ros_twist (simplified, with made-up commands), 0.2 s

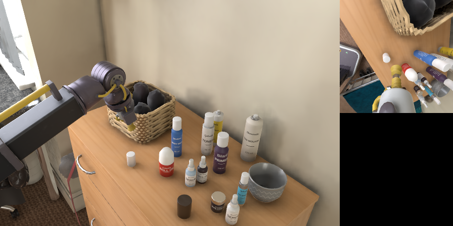R 623 -473 129, 22 -18 -96, 62 -73 28, 40. Camera -77 -673 667, 82 10 -56, 13 -99 0

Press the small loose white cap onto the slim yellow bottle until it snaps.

twist: {linear: {x: -0.004, y: 0.021, z: -0.133}, angular: {x: 0.48, y: 0.53, z: -0.03}}
gripper: {position: 0.040}
